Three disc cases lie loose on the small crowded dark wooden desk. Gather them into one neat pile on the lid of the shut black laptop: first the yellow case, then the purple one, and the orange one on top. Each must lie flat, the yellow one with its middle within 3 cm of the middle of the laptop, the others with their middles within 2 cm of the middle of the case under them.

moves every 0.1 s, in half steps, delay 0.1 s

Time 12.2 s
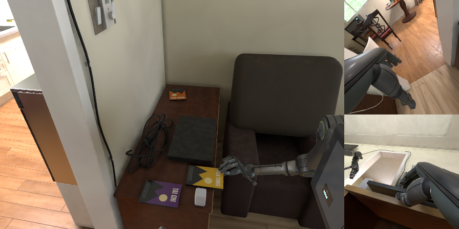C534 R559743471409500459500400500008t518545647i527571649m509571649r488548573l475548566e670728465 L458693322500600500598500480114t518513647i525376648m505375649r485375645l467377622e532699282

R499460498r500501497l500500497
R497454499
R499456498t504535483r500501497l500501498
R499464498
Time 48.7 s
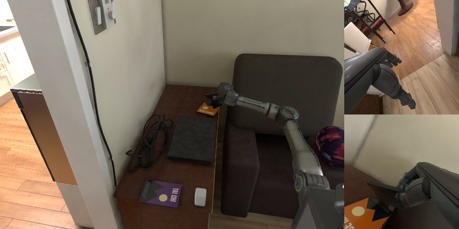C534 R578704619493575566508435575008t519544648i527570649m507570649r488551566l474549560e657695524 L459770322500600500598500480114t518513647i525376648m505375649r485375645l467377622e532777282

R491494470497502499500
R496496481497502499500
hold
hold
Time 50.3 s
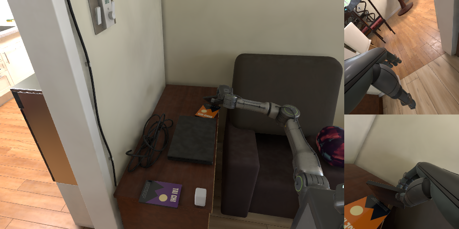C534 R575703608494576564510436577008t518544648i528569649m507570649r488551566l474549560e657691524 L459770322500600500598500480114t518513647i525376648m505375649r485375645l467377622e532777282

hold
R506498498
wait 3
R505496497
R505490497e498496501 L502490499e499492503
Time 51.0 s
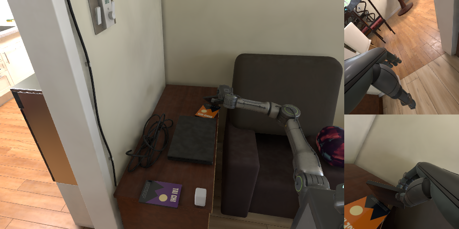C534 R576703608494576564510436577008t518544648i528569649m507570649r488551566l474549560e658691524 L459770322500600500598500480114t518513647i525376648m505375649r485375645l467377622e532777282

R505476497e498484501 L502478499e499480503
R505458497e498470501 L501460497e499462503
R505442497e497460502 L501446497e498450501
R505430497e497454502 L501432497e494440502
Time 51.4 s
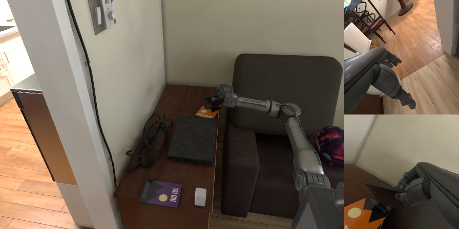C534 R576701608494577564510437577008t518544648i528569649m507570649r488551566l474549560e658687523 L459767322500600500598500480114t518513647i525376648m505375649r485375645l467377622e532773282

R505432497e497456502 L502436499e495442503
R505436497e497458502 L502440499e497444502
R503444498e497460502 L502448499e499448503
R503444498e497458502 L502446499e499448503
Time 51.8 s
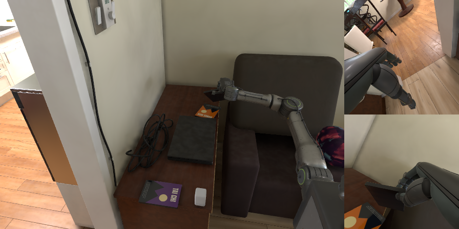C534 R576689608494577564510437577008t518544647i528569649m508571649r488551566l474549560e658677523 L458756322500600500598500480114t518513647i525376648m505375649r485375645l467377622e531763282

R505444497e497458502 L502446496e501448502
R505442497e497458502 L502446496e499448503
R504444495e497460502 L501448497e501450502
R504448495e498460504 L502452499e502452503
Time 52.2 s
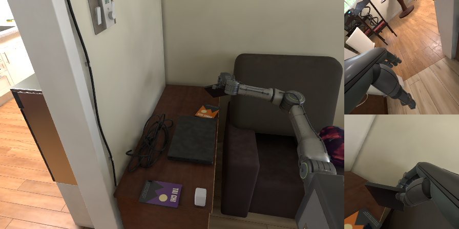C534 R576680608494577564510437577008t518544647i528569649m508571649r488551566l474549560e658667523 L459747322500600500598500480114t518513647i525376648m505375649r485375645l467377622e531754282

R505458497e499464503 L502460499e506456505
R505472497e499478503 L502474499e505472504
hold
hold
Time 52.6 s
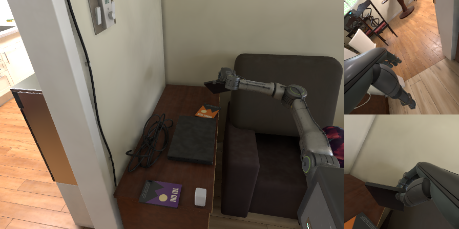C534 R576673608494577564510437577008t518544647i528569649m508571649r488551566l474549560e658659523 L459740322500600500598500480114t518513647i525376648m505375649r485375645l467377622e532746282

R503496498
hold
hold
R504498495
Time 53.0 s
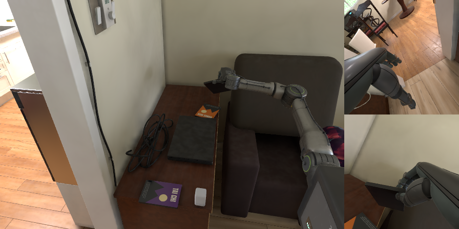C534 R576673608494577564510437577008t518544647i528569649m508571649r488551566l474549560e658659523 L458740322500600500598500480114t518513647i525376648m505375649r485375645l467377622e532746282

R497506485506498498500
R485518471511496495500
R470534450519492492500
R457546430526488492500
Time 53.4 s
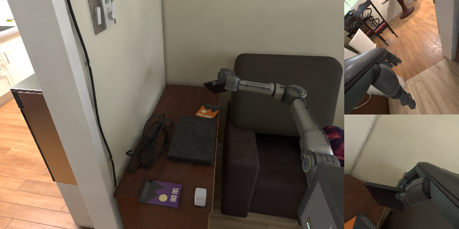C534 R575674607495575566509435575008t518544647i528569649m508571649r488551566l474549560e658661524 L459740322500600500598500480114t518513647i525376648m505375649r485375645l467377622e532746282

R447554410534484493500
R445556392538482498500
R451556380538480503500
R461554374538478505500
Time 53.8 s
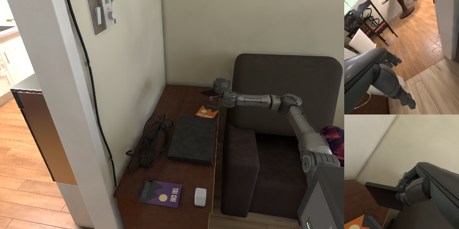C534 R565683593492562578499422563008t518544647i528569649m508571649r488551566l474549560e656678526 L458740322500600500598500480114t518513647i525376648m505375649r485375645l467377622e532746282

R475552369537476508500
R488552367537476511500
R504554368534474511500
R515556370531474510500
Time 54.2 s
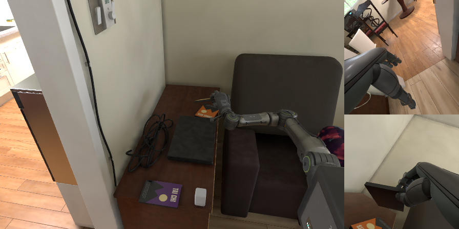C534 R559691572478543588495410543008t518545647i528569649m508571649r488551566l474549560e657701524 L458740322500600500598500480114t518513647i525376648m505375649r485375645l467377622e532746282

R525554371530474511500
R529550370531476513500
R529546370531478513500
R523546372531480513500
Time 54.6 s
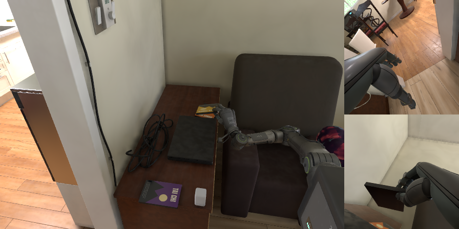C534 R561700549463524590496403525008t518545647i528569649m508571649r488551566l474549560e665724515 L459739322500600500598500480114t518513647i525376648m505375649r485375645l467377622e532746282

R513548379528484509500
R502552387526486506500
R495564399521488502500
R495584411518490502500
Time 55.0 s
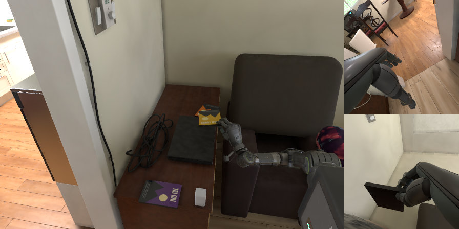C534 R563708528453507588500400508008t518545647i528569649m508571649r488551566l474549560e670753495 L459739322500600500598500480114t518513647i525376648m505375649r485375645l467377622e532746282

R495590433513490501500
R495582457
R495562479503494498500
R497548492t504537482i497482492m499482491
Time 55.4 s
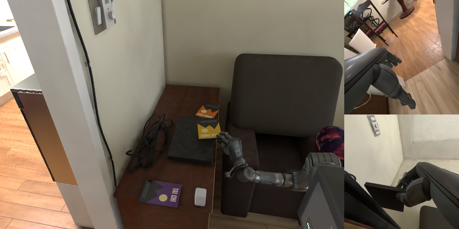C534 R561722515449499586501400500008t518545647i528569649m508571649r488551566l474549560e672770472 L458740322500600500598500480114t518513647i525376648m505375649r485375645l467377622e532746282

R501536497
R501528497
R501522497
R502520499
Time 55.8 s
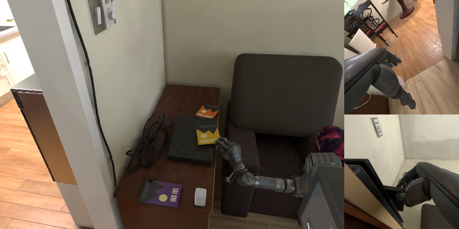C534 R561730514448499586500400499008t518545647i529569649m509571649r488551566l474549560e674773466 L458740322500600500598500480114t518513647i525376648m505375649r485375645l467377622e532746282

R502516499497500499500
R500512500
hold
R500502500
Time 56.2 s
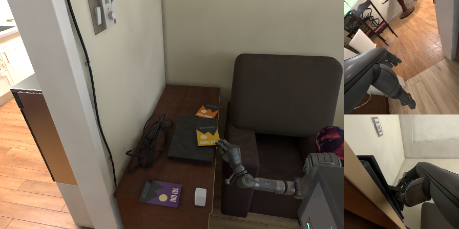C534 R561733514448500586500400500008t519545648i529570649m509570649r488551566l474549560e674774464 L459740322500600500598500480114t518513647i525376648m505375649r485375645l467377622e532746282

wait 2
R502498499
hold
Rt501520493i498491497m498491496
Rt499500500i500499500m500499500
Rt500499500i500501500m500501500
R502498499
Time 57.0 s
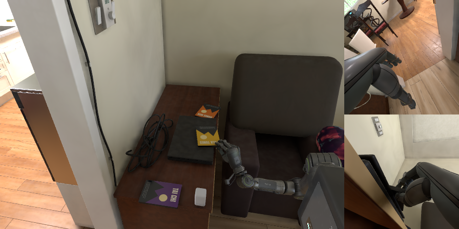C534 R561733514448500586500400500010t519543648i529571649m508571649r488551566l474549560e674774464 L458740322500600500598500480114t518513647i525376648m505375649r485375645l467377622e532746282

Rt500500499i500501499m500501499
hold
Rt500496500i500505500m500505500r500500501
Rt499490500i500509500m500509500r500497503l500499502
Rt499487500i499512500m499511500r500498507l501498506
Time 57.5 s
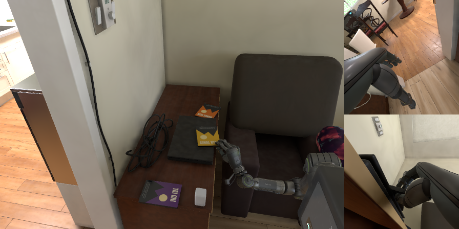C534 R561734514448500586500400500017t519540648i529575649m509575649r488551567l474549560e674774464 L458740322500600500598500480114t518513647i525376648m505375649r485375645l467377622e532746282

Rt499487500i499511500m499510500r500499505l500498504
Rt499489500i499510500m499510500r500499503l501499506
Rt499489500i500510500m500510500r500500502l501499505
Rt500489500i500511500m500511500r500500502
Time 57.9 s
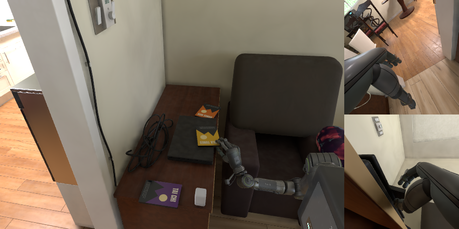C534 R561733514448500586500400500046t518525648i528588649m508588649r488548573l474547567e674774464 L458740322500600500598500480114t518513647i525376648m505375649r485375645l467377622e532746282

Rt500489500i500511500m500511500r500500502
Rt500487500i500510500m500510500r500500502l500500502
Rt501486500i500506500m500506500r500500502
Rt501486500i500502500m500502500r500500502
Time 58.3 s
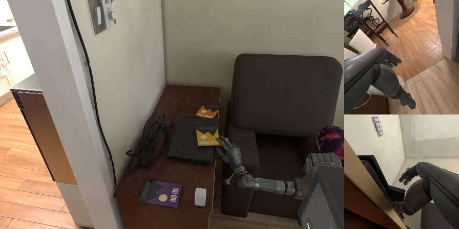C534 R561733514448500586500400500066t517518647i528602649m508601649r488548576l475546570e674774464 L459739322500600500598500480114t518513647i525376648m505375649r485375645l467377622e532746282

Rt502485500r500500502
Rt502484500r500500502
R500502500500500500500t503483500
Rt503483500
Rt504482500
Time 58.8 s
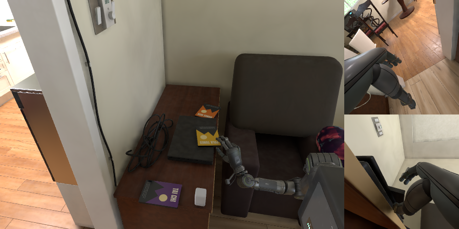C534 R561732513448500586500400500070t516514648i528603649m508602649r488548578l474546571e674774464 L459739322500600500598500480114t518513647i525376648m505375649r485375645l467377622e532746282

Rt504482499
Rt505481499
Rt505480499
R500506500t505480499
R502506496t506479499
R506508488t506479498
R515502475
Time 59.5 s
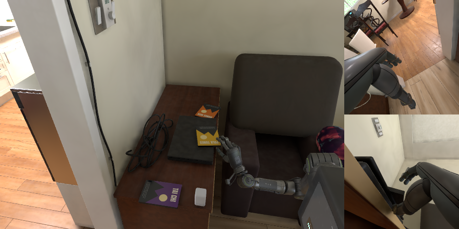C534 R561733513448500586500400500082t517503648i528603649m508602649r488548578l474546571e674774463 L459740321500600500598500480114t518513647i525376648m505375649r485375645l467377622e532746282

R526496460t503499499
R536490453501500497500t497512501
R539482458503500491500t496515501
R540472477506500481500t496513501
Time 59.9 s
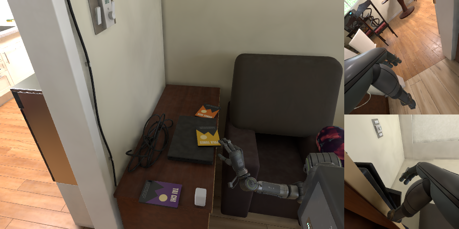C534 R565733507448501586499400500089t522496647i528603649m508602649r488548578l474546571e677776457 L458739322500600500598500480114t518513647i525376648m505375649r485375645l467377622e532746282

R536462502511498473500
R527454525513498469500
R518452544514498468500
R509452552516500467500t500501500
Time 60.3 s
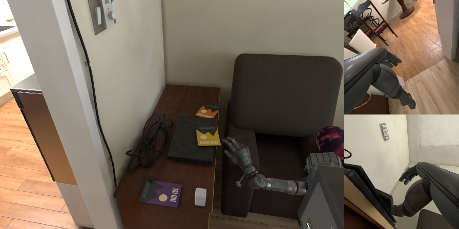C534 R571728506448504585485401495077t518508648i528603649m508602649r488548578l474546571e688769464 L459739322500600500598500480114t518513647i525376648m505375649r485375645l467377622e532746282

R501456555516502467500
R494458558514502468500
R487460558512504468500
R475462559509504464500
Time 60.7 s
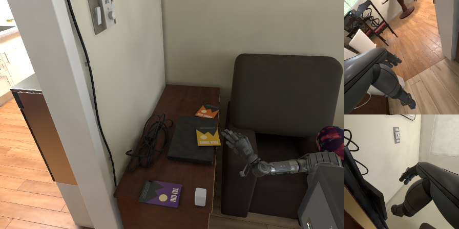C534 R572720516449507586465407487076t518509648i528603649m508602649r488548578l474546571e694747489 L459739322500600500598500480114t518513647i525376648m505375649r485375645l467377622e532746282

R467464557507506461500
R458468556505506458500
R455474551502508457500
R454480546498508455500
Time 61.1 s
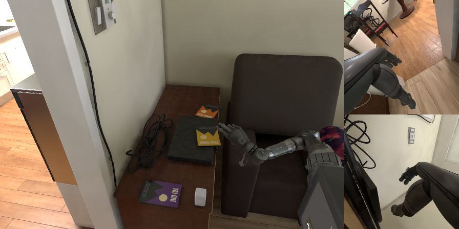C534 R566715527453515587445418484076t518509648i528603649m508602649r488548578l474546571e689719510 L458739322500600500598500480114t518513647i525376648m505375649r485375645l467377622e532746282

R455486541495508455500
R456492535491506455500
R459496528488504457500
R462500519483502458500
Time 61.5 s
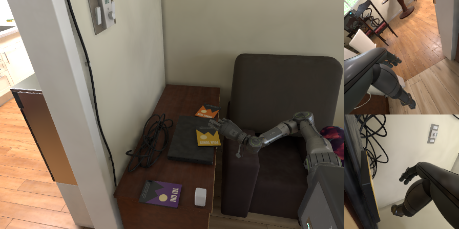C534 R558714535463528588424436488076t518509648i528603649m508602649r488548578l474546571e679697520 L458739322500600500598500480114t518513647i525376648m505375649r485375645l467377622e532746282

R462500509480500460500
R466502499475498461500
R467502491472494463500
R471502483469492466500
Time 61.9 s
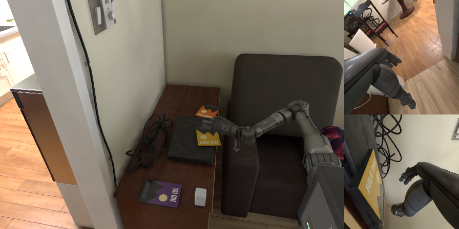C534 R552715538473546584410456495076t518509648i528603649m508602649r488548578l474546571e669682524 L458740322500600500598500480114t518513647i525376648m505375649r485375645l467377622e532746282

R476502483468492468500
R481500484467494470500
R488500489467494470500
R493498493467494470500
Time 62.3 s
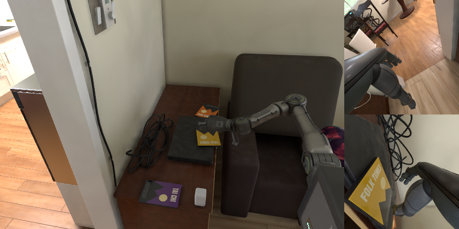C534 R547717535481566573403475498076t518509648i528603649m508602649r488548578l474546571e663674525 L458740322500600500598500480114t518513647i525376648m505375649r485375645l467377622e532746282

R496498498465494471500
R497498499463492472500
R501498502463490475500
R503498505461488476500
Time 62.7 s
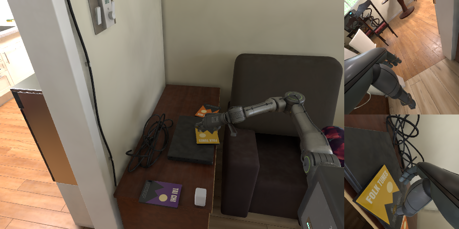C534 R546718534493582557400493498076t518509648i528603649m508602649r488548578l474546571e659671525 L458739322500600500598500480114t518513647i525376648m505375649r485375645l467377622e532746282

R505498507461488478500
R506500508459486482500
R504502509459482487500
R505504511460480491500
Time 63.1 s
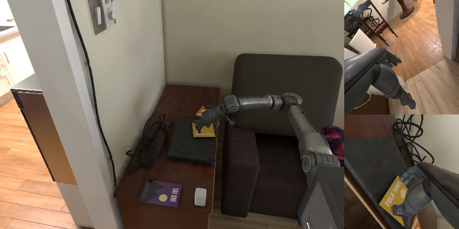C534 R547719534501594535401505491076t518509648i528603649m508602649r488548578l474546571e656673526 L458739322500600500598500480114t518513647i525376648m505375649r485375645l467377622e532746282

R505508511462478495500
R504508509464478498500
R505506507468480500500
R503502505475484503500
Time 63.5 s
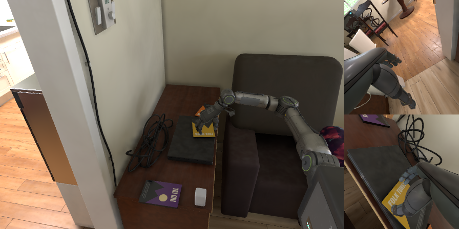C534 R547721536502599512403505476076t518509648i528603649m508602649r488548578l474546571e653679526 L458739322500600500598500480114t518513647i525376648m505375649r485375645l467377622e532746282

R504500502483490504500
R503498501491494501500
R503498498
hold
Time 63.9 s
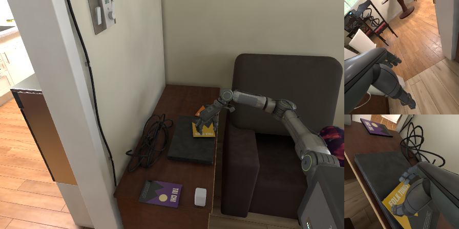C534 R547722536500600500405500468076t518509648i528603649m508602649r488548578l474546571e651683526 L458739322500600500598500480114t518513647i525376648m505375649r485375645l467377622e532746282

hold
hold
R500496510501498502500
R497496524
R492496542501494502500
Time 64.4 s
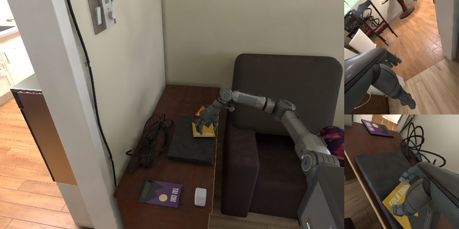C534 R547721536500600500405500468076t518509648i528603649m508602649r488548578l474546571e650684526 L459739322500600500598500480114t518513647i525376648m505375649r485375645l467377622e532746282

R488498557499492503500
R484504572499488503500
R483512577499488503500
R486520563500490500500
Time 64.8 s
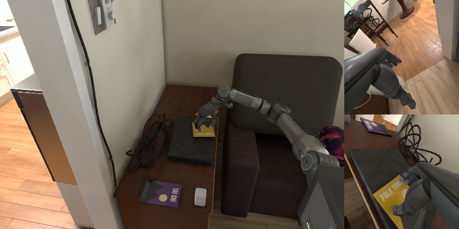C534 R545722546498600499407498464076t518509648i528603649m508602649r488548578l474546571e643689526 L458739322500600500598500480114t518513647i525376648m505375649r485375645l467377622e532746282

R491526543500492500500
R498524521
R501520509
R501516502
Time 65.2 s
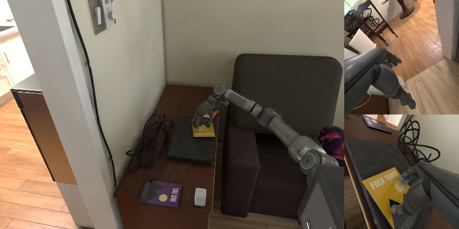C534 R543726555498600498409497459076t518509648i528603649m508602649r488548578l474546571e632695525 L458740322500600500598500480114t518513647i525376648m505375649r485375645l467377622e532746282

R502514499
R497514495501502502500
R490514490501504502500t500500501
R482512481499506503500t501501501
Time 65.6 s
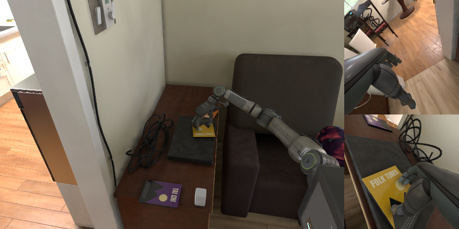C534 R543727556499600499409499459076t517508647i528603649m508602649r488548578l474546571e632696525 L459739321500600500598500480114t518513647i525376648m505375649r485375645l467377622e532746282

R473512472497508502500t501503501
R465512463497512502500t503507501m500502501
R459512455498514504500t503507501i500498501m500500501
R457512452498514504500t503513500i500495500m500497500r500500497l501500497
